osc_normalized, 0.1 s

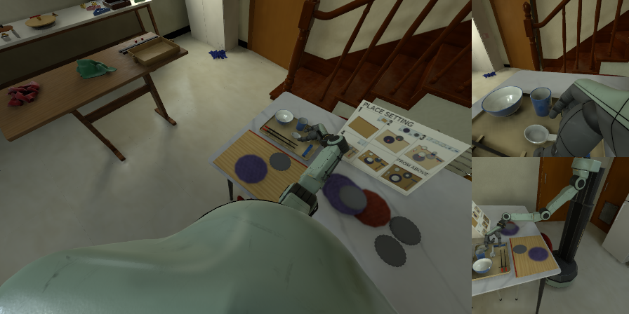R 815 -151 63, 24 60 -77, 93 -37 0, 40, tips 19 14 148, 19 93 150, 8 53 90, -13 49 80. Base. Camera 96 21 810, 51 17 -84, 31 -95 0

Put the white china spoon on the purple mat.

[0.008, -0.002, -0.003, 0.001, 0.003, -0.008, 0.37, -0.002, 0.009, -0.002, -0.003, 0.017, 0.000, -0.003, 0.000, 0.008, 0.000, 0.000, 0.000, 0.000, 0.000, 0.000]
